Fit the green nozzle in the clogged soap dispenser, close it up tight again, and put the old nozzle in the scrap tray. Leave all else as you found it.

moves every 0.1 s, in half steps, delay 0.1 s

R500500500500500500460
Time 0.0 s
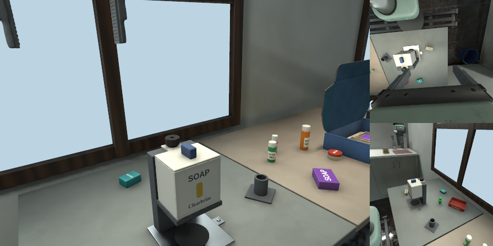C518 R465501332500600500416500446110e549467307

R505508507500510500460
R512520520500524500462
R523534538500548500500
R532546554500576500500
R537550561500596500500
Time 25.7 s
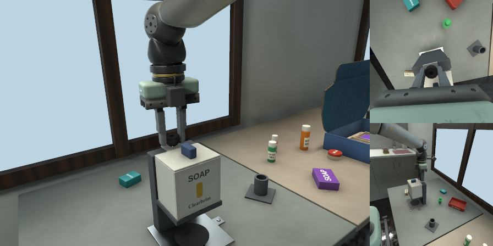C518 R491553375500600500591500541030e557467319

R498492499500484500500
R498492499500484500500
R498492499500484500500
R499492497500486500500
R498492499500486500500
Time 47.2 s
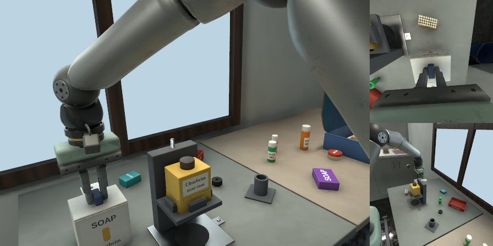C518 R452577361500600500416500446033e528481329

hold
R500494500
R500476500
R504450500500500500540
R509420500500500500540
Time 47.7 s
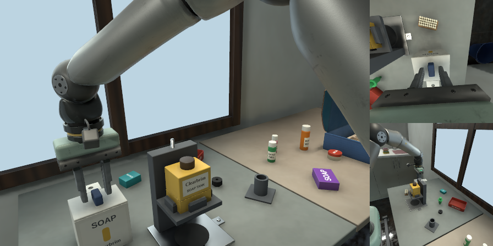C518 R452572361500600500416500446042e530480328

R518404501500500500540
R538406502500500500520
R560416503
R579430502
R592446502
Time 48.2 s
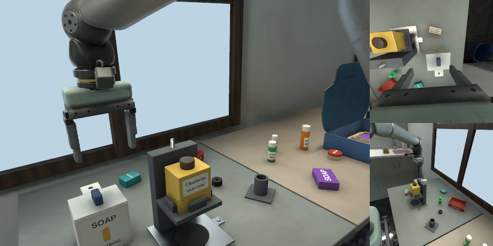C518 R465548362499600500416500446093e544471321

R600458505
R602470505
R603488504
R594514503
R572552503
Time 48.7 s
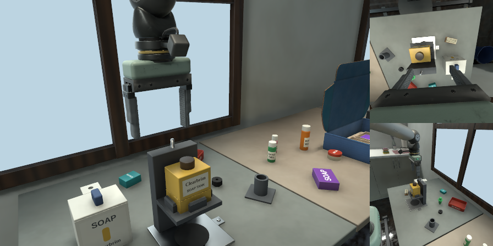C518 R490542363499600500416499446093e560465310

R546578503
R521586503
R506578501
R500558500
R500536500
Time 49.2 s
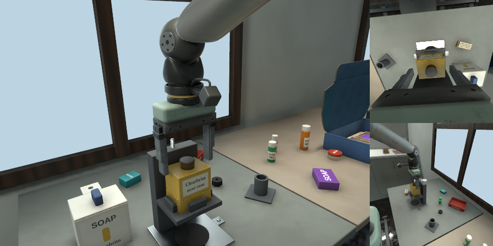C518 R499562363500600500416500446093e562465309

R500520500
R500512500
hold
hold
R500498500500500500475
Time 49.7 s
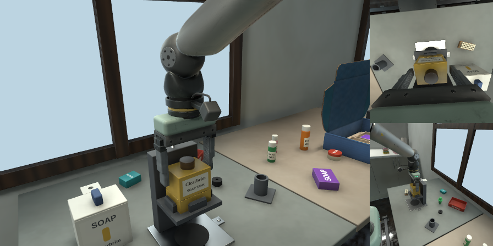C518 R499566363500600500416500446093e560466311

hold
hold
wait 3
R500488500500500500490
R500474500
R502452501
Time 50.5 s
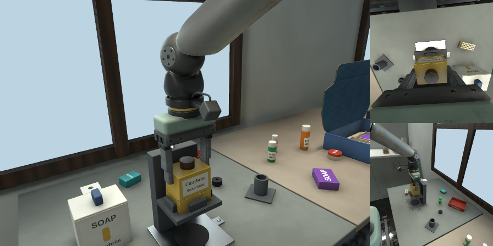C518 R499565363500600500416500446074e561465310

R510438503
R535442510
R563454518
R582472524
R592494528
